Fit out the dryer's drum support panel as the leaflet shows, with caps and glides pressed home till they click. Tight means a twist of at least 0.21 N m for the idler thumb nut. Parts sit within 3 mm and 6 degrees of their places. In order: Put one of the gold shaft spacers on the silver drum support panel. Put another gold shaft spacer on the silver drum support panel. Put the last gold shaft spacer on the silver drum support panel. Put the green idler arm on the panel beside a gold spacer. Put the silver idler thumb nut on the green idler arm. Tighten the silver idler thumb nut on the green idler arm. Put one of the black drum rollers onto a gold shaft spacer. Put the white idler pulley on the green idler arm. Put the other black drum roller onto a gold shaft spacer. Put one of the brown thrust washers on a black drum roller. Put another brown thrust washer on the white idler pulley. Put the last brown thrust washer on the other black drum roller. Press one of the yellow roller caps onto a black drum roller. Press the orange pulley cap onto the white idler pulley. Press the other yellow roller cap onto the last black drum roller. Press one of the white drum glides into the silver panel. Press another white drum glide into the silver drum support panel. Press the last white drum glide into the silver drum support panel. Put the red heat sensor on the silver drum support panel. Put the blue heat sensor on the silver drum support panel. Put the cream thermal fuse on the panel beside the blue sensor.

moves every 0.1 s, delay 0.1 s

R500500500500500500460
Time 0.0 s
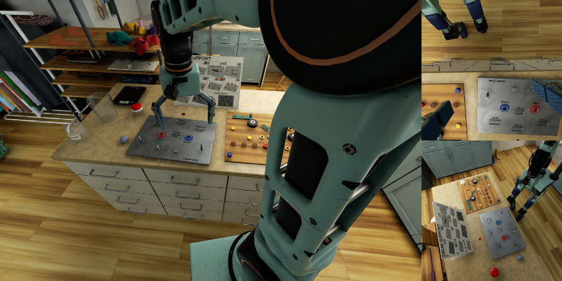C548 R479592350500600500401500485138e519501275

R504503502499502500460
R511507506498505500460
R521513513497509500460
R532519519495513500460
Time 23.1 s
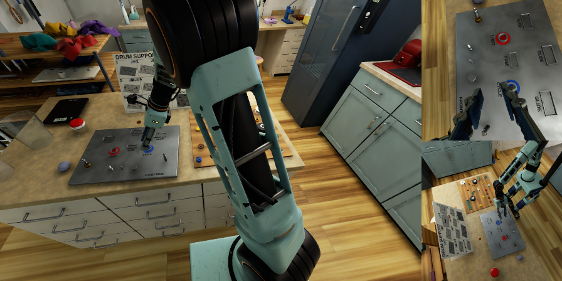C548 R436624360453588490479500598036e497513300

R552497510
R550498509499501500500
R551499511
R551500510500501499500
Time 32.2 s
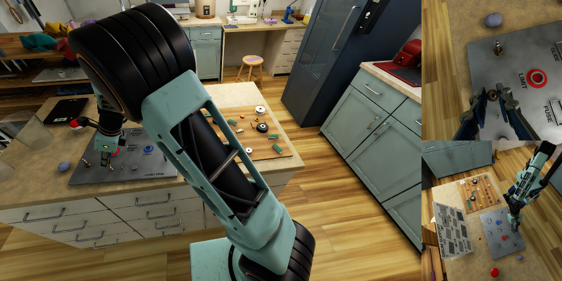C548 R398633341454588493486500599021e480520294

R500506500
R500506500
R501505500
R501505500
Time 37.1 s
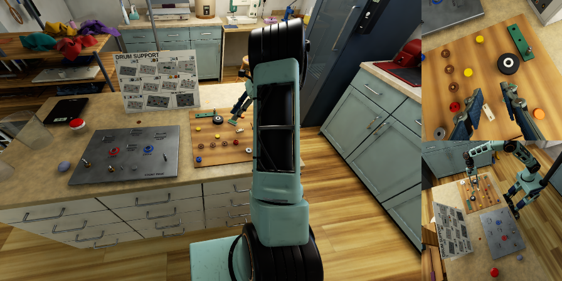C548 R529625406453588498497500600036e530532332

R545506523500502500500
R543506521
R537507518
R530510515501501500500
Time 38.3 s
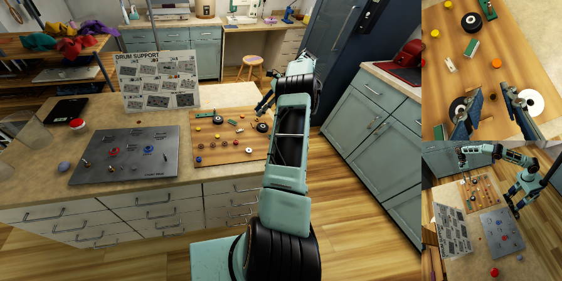C548 R560633421453588500499500600036e553560344

R501509498
R500514497
R500517497
R500516498e495504503
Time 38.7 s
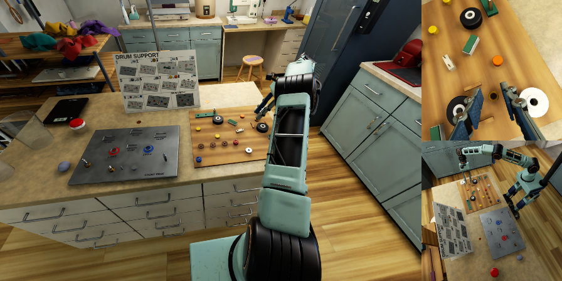C548 R560638420453588500499500600036e553560344

R500513499
R500509500
R500505500
R500502500
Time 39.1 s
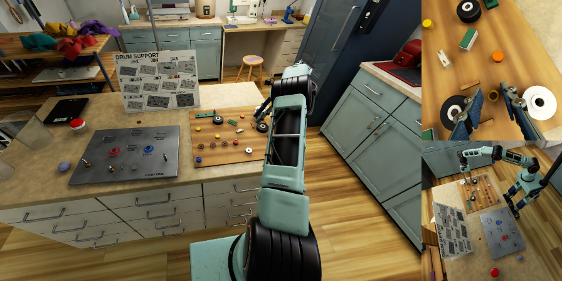C548 R560643420453588500499500600036e552562345

R500501500
hold
R500500500500500500481
hold
hold
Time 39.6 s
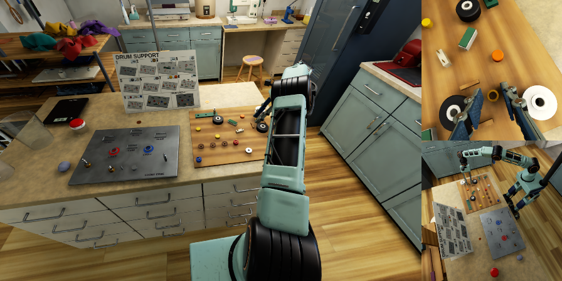C548 R560643420453588500499500600033e552562345

hold
hold
hold
R500500500500500500494
hold
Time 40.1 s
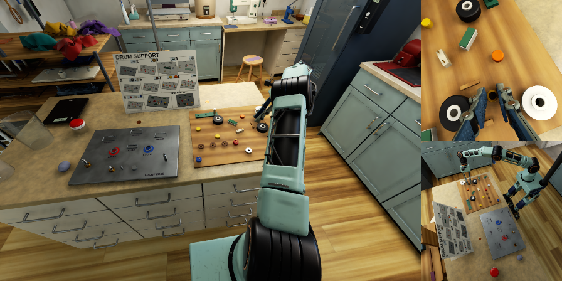C548 R560643420453588500499500600021e552562345

hold
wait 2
R500492500
R498483498
R486478491
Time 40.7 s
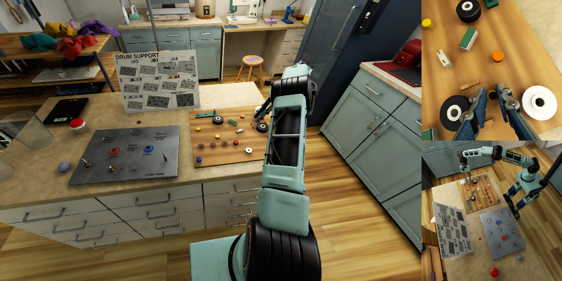C548 R560642420453588500499500600021e552562345

R473477484
R463482477
R458489474
R457493474
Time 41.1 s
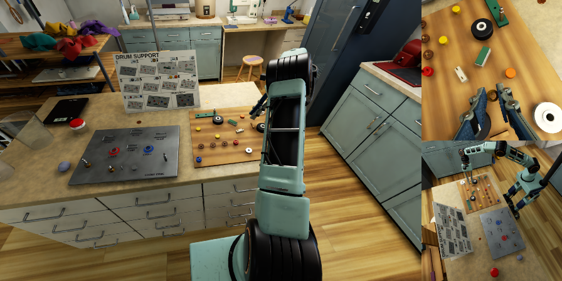C548 R549633413453588501500499600021e542545340

R456494474
R457495474
R457495474
R456495473
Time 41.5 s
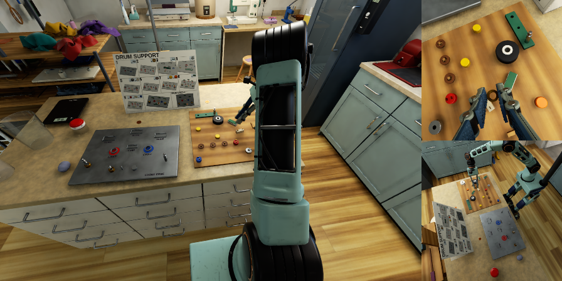C548 R530631402453588500500499600021e529530330

R456495473
R456495474e479481476
R456495474
R456495473
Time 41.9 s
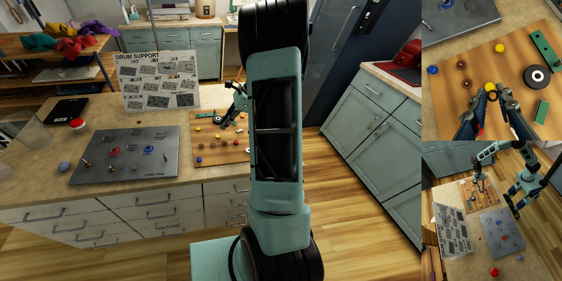C548 R510629390453588500500500600021e520520319

R457495473
R455495473
R455495474
R456495474
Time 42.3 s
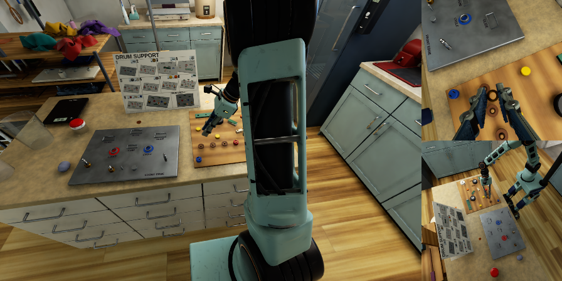C548 R491626377453588500499500600021e514513308

R456495474
R455495473
R458495474
R460496475
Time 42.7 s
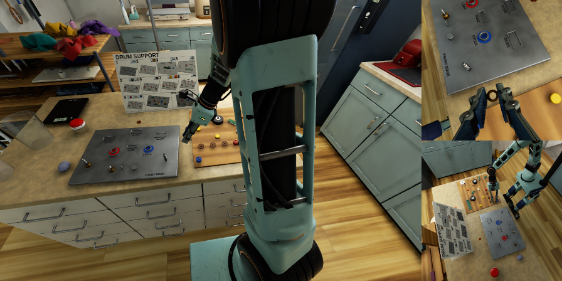C548 R471624366453588500499500600021e511508298

R464498478
R469502482
R477505487
R487507492
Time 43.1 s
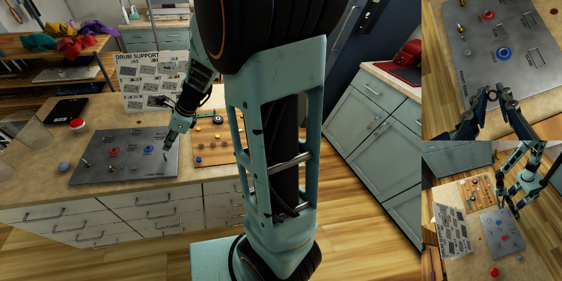C548 R455624356453588499499500600021e508506292

R494508496
R498505499
hold
hold
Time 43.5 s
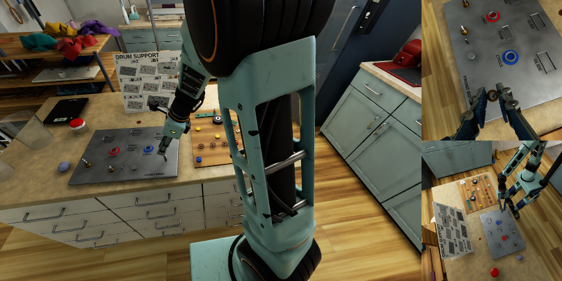C548 R451627353453588499499500600021e507507292

hold
R500502500
R500505500
R501506500
R501505500
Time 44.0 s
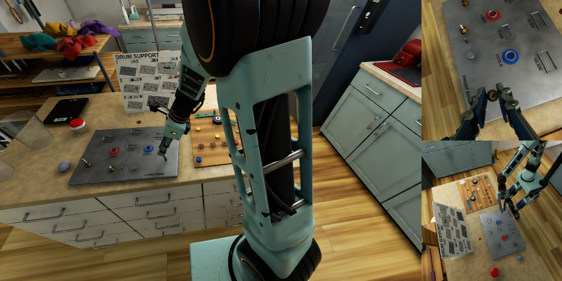C548 R451628353453588499499500600021e506507293

R500505500
R499506500
R500506500
R501505500
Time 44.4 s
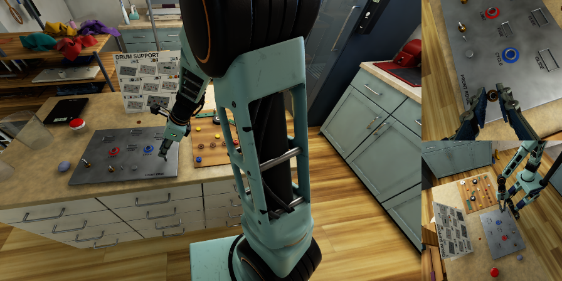C548 R451631353453588499499501600021e505508294

R500505500
R500506500
R500506500
R500505500
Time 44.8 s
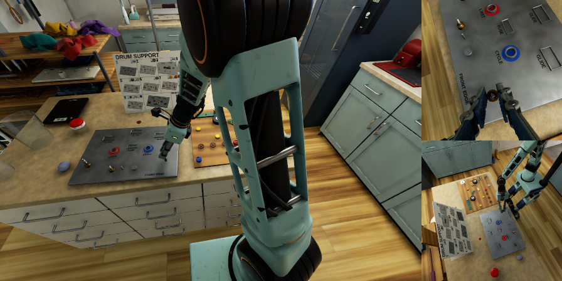C548 R451633353453588499499500600021e505509296

R500505500
R500506500
R500506500
R500505500
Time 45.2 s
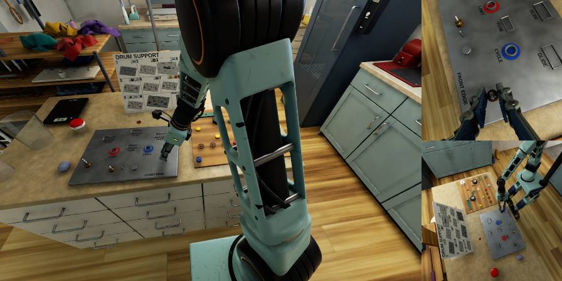C548 R451636353453588499499500600021e504510297

R500505500
R500505500
R500506500
R500506500e495502502
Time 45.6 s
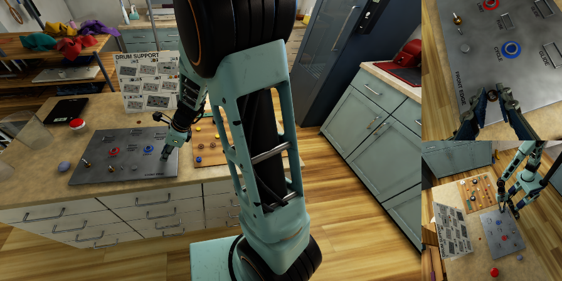C548 R451638353453588499499500600021e503511299

R501506500
R500505499
R500505500
R500505500
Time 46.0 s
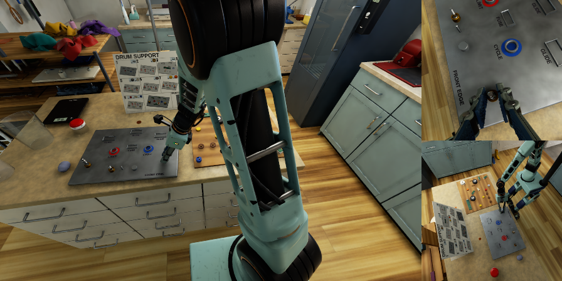C548 R451640353453588499499500600021e502512300

R500504500
hold
hold
R500501500500500500510
hold
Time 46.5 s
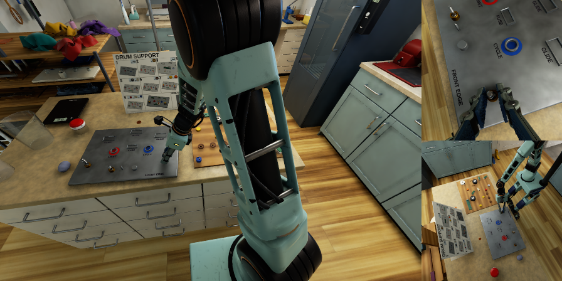C548 R451642354453588499499500600021e501512301

hold
hold
R500498500
R500490500
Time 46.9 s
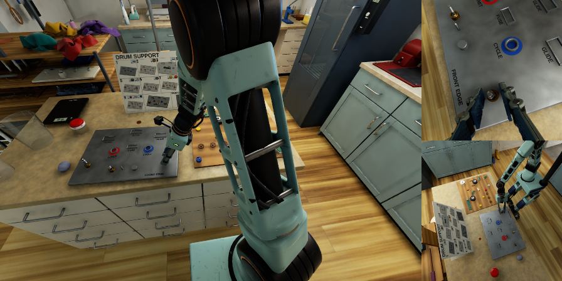C548 R451642353453588499499500600031e501512301

R501479502500500500513
R504467507500499500500
R508460516500498500500
R514463527500498500500
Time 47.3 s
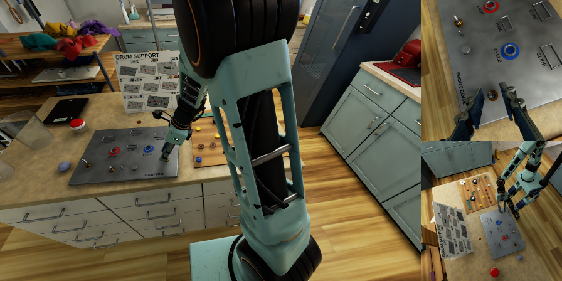C548 R452633355453588499499500600038e504509296

R520471537500498500500
R524482543499497500500
R525489546
R526494548500498500500
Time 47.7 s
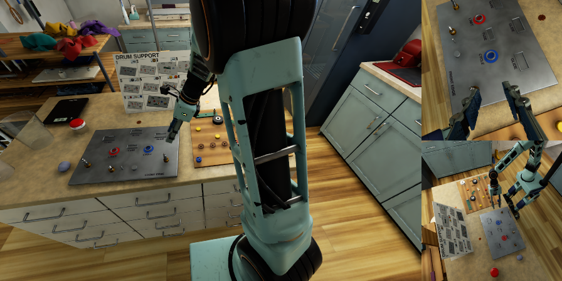C548 R460620370453588497495500600044e506510299

R525497548501497500500
R525501547
R525504547500498500500
R525507547500498501500
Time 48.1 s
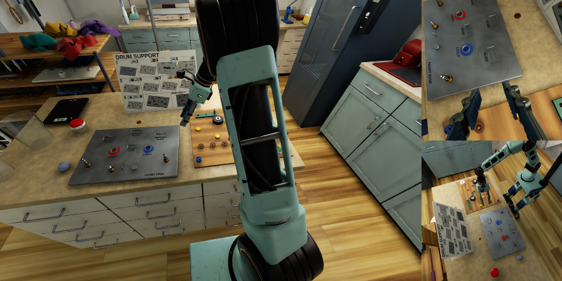C548 R471618391453588496491500600044e507519314

R525510547501498501500
R525513546501498500500
R524514544501498500500
R522515542
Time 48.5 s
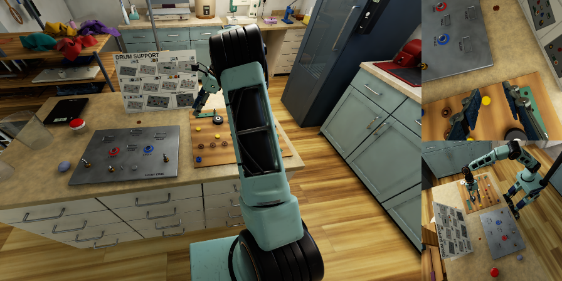C548 R482622411453588493487501599044e512535332

R520516539501499501500
R515516531
R510515522
R505512512502500500500
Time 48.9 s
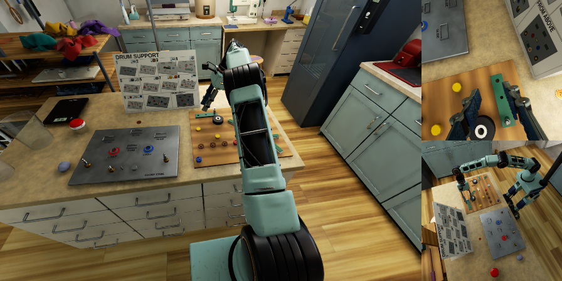C548 R491629427453588492485501599044e520558346

R502510506
R501505502
hold
R500499501500500500500
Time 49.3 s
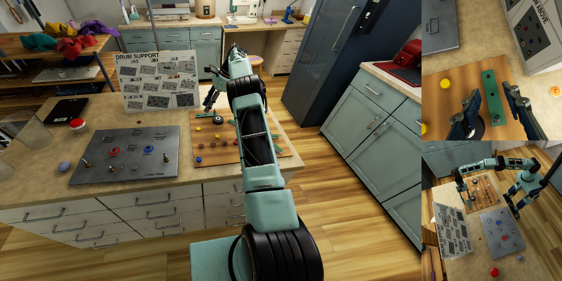C548 R493633431453588493485500599044e522564348

hold
R500501500
hold
hold
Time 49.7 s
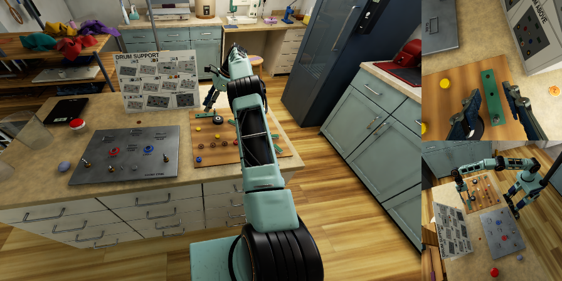C548 R493633431453588493485500599044e522565349

R500504499
R501508498
R501513497
R500517497
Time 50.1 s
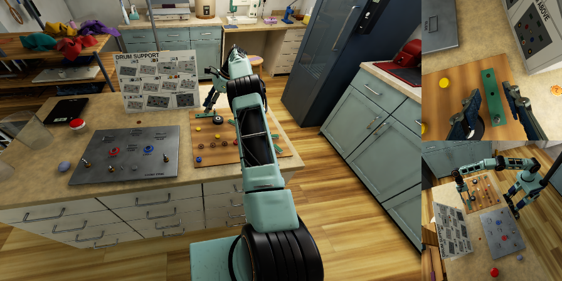C548 R493635431453588493485500599044e522564348

R500516499
R500513500
R500509500
R500506499
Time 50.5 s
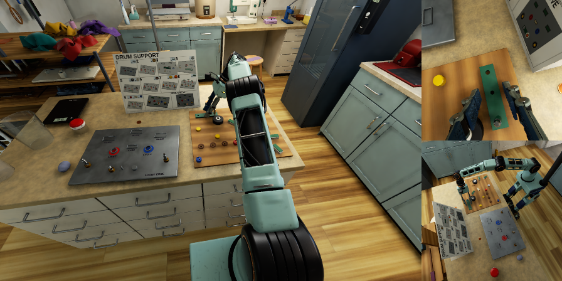C548 R493641430453588493485500599044e521565349

hold
R500501500
hold
R500500500500500500477
hold
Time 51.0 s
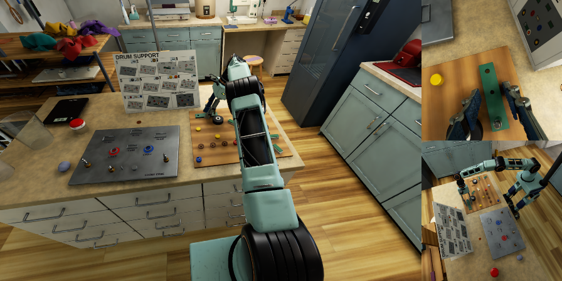C548 R493643430453588493485500599044e521565349

hold
hold
hold
hold
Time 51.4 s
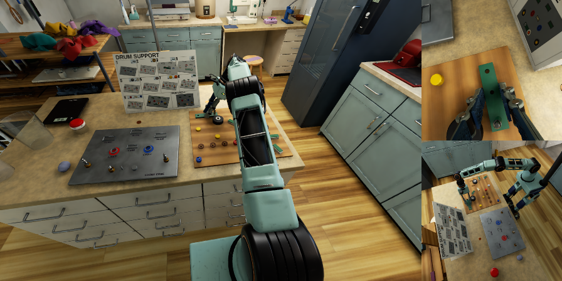C548 R493643430453588493485500599030e521565349

hold
hold
R500491500
R498483498
R488477487e485470487
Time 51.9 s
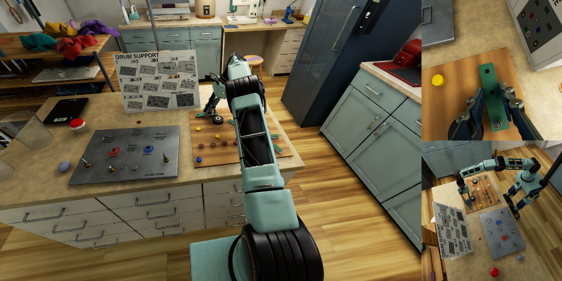C548 R493641430453588493485500599029e521564348

R476478475500501500500
R468483467
R465490462
R464495461
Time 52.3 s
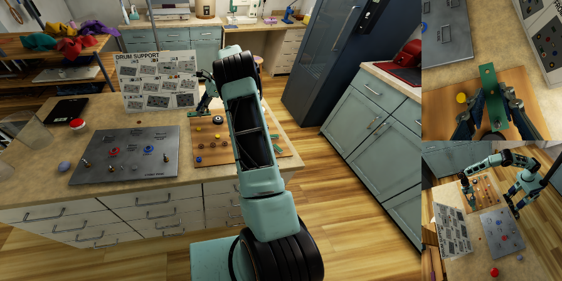C548 R482633418453588494486499599029e513547340

R463496461499501500500
R463497461
R464497462
R463496462
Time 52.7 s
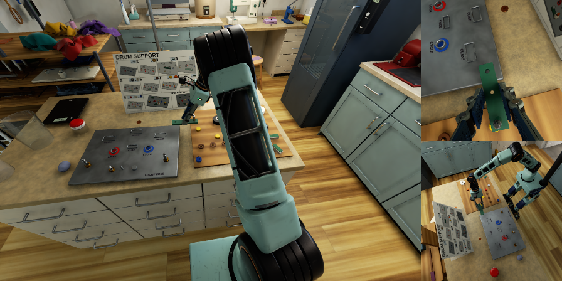C548 R466632401453588494487500599029e504532328

R464496462500501499500
R464496461
R463496461
R463497462499500500500
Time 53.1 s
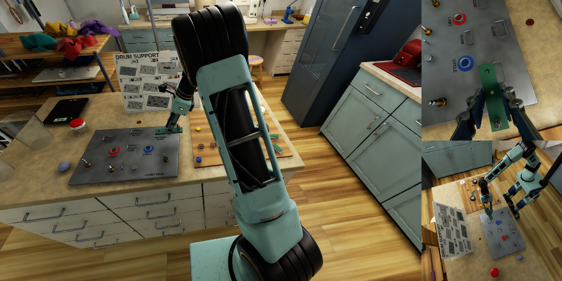C548 R450630384453588495489499599029e499523316

R464497462499501500500e488489476
R463496462
R463496461
R464497462
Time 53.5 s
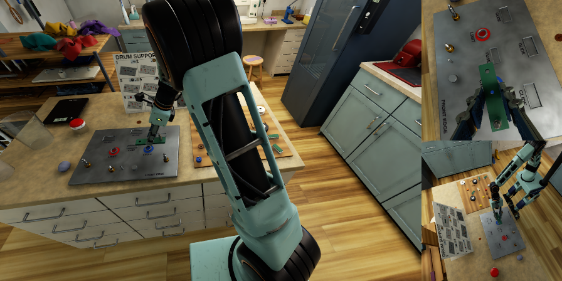C548 R433629367454588495490500599029e494517305

R464497462499501501500
R466497464
R468499467
R474502473500500500500
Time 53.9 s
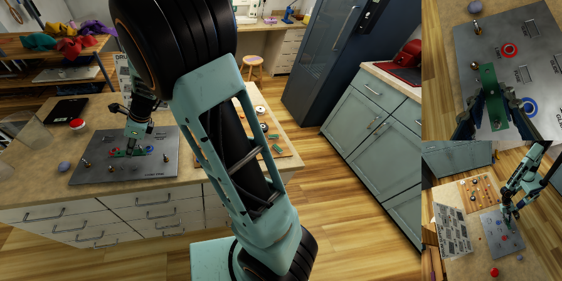C548 R418628350453588495491501600029e490514296

R480505479
R489507488
R495508495
R498505499
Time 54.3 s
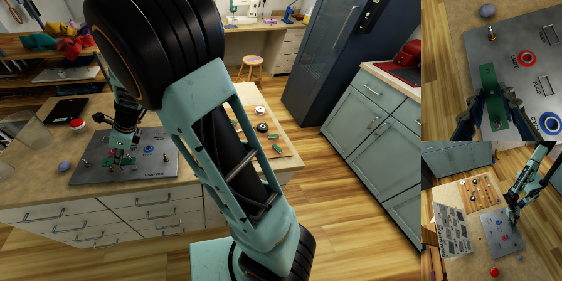C548 R411630342453588495491501600029e487515292

hold
R501500500
hold
R500500500
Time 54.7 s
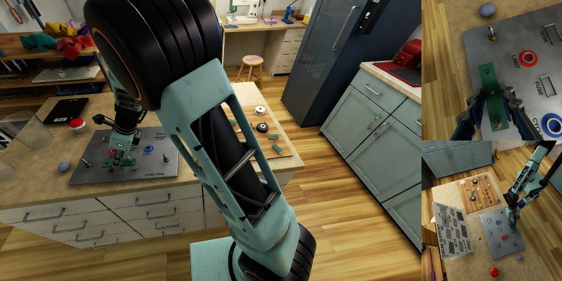C548 R410631342453588495491501600029e487515293

R500502500
R500505500
R500506500500501500500
R500505500
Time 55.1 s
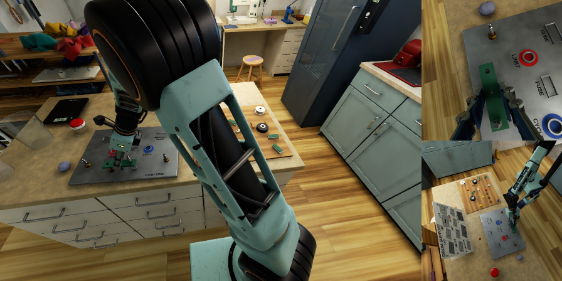C548 R410633342453588495491501600029e486515293

R500505500
R500505500
R500505500
R501505499
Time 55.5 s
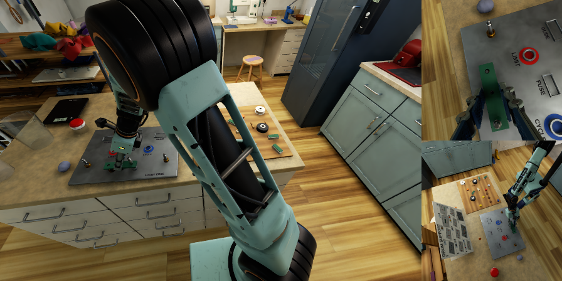C548 R410635342453588495492501600029e486516294

R500506499
R500506500
R500505501
R501505500
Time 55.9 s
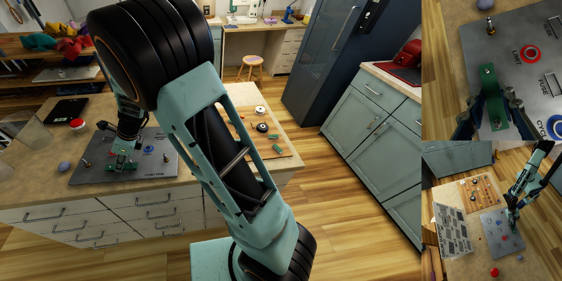C548 R410638342453588495491501600029e485517295

R500504500
R500503500
hold
hold
R500501500500500500510
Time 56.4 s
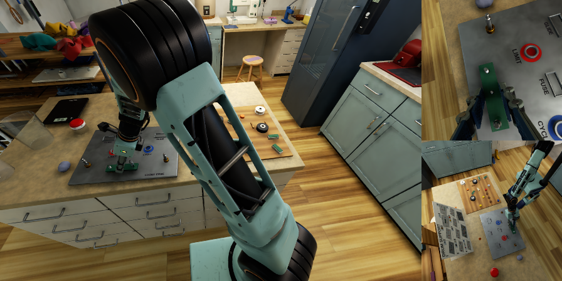C548 R410639342453588496492501600029e484518296

hold
hold
hold
R500495500
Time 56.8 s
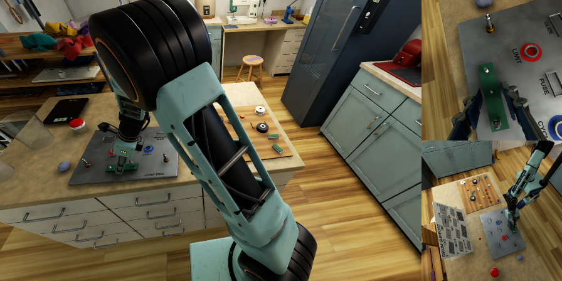C548 R410639342453588496492501600040e484518296

R501487500
R509478502500500498500
R523473505500500496500
R534472506501499495503
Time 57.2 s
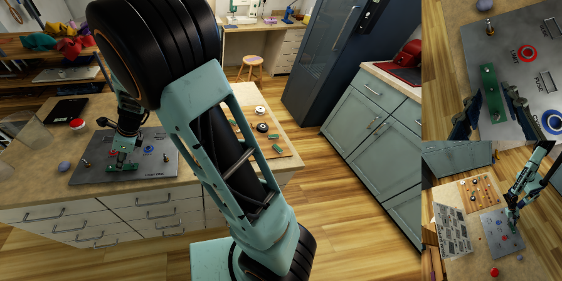C548 R413632343455589496492501600040e487516293

R542475507501499495500
R546479509500499495500
R548482510500499494500
R548482509500500494500
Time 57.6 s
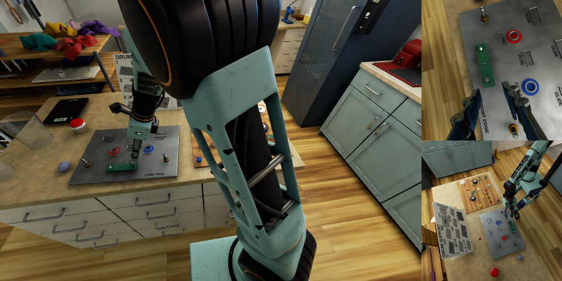C548 R432622347461592497490500600043e496509288

R548482509500500494500
R549484510500499494500
R549487510500499494500
R550490510500499494500
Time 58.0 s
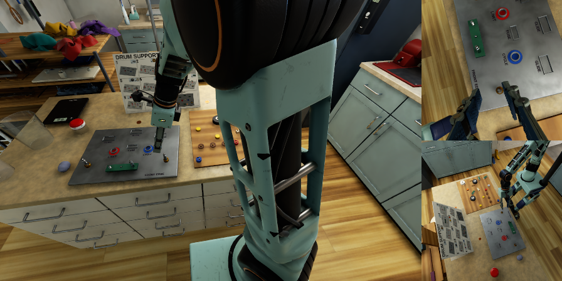C548 R453614351469595497490500599043e506505284

R551492510500499494500
R551496510500500494500
R552499510500500494500
R551503509500499494500
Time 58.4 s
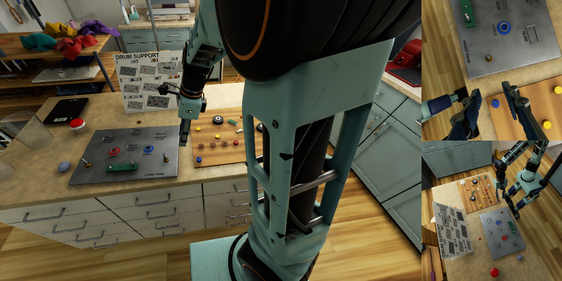C548 R476611355476597498489500599043e513503282

R551506510501499494500
R550509510501499494500e500502505
R549511510501499494500e497503509
R549514510500499494500
